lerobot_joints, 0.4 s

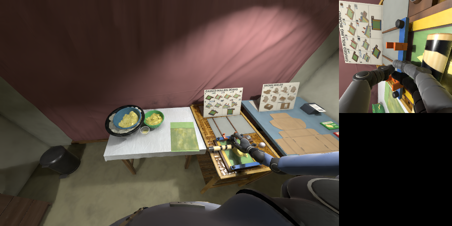R joints 51 84 -121 108 41 -20 -101, 568 -635 87, 85 -1 -53, -53 2 -85, 0, tips 0 -13 175, 15 1 176, -15 0 175. Torso joints 871. Base. Camera 131 -19 935, 69 -11 -72, -16 -99 0
{"j1.pos": 51.0, "j2.pos": 84.2, "j3.pos": -120.6, "j4.pos": 107.7, "j5.pos": 40.5, "j6.pos": -20.2, "j7.pos": -101.4, "grip.pos": 0, "thumb_x.pos": 0.0, "thumb_y.pos": -13.1, "thumb_z.pos": 175.4, "index_x.pos": 15.2, "index_y.pos": 1.3, "index_z.pos": 175.9, "middle_x.pos": -15.2, "middle_y.pos": -0.1, "middle_z.pos": 174.7, "t1.pos": 871.4, "forward.pos": 0.0, "left.pos": 0.0, "turn_left.pos": 0.0}

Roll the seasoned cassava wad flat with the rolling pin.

{"j1.pos": 47.8, "j2.pos": 83.9, "j3.pos": -121.8, "j4.pos": 107.4, "j5.pos": 46.6, "j6.pos": -19.0, "j7.pos": -104.0, "grip.pos": 0, "thumb_x.pos": 0.0, "thumb_y.pos": -12.2, "thumb_z.pos": 174.6, "index_x.pos": 15.2, "index_y.pos": 5.9, "index_z.pos": 177.4, "middle_x.pos": -15.2, "middle_y.pos": 8.8, "middle_z.pos": 177.6, "t1.pos": 870.6, "forward.pos": 0.0, "left.pos": 0.0, "turn_left.pos": 0.0}
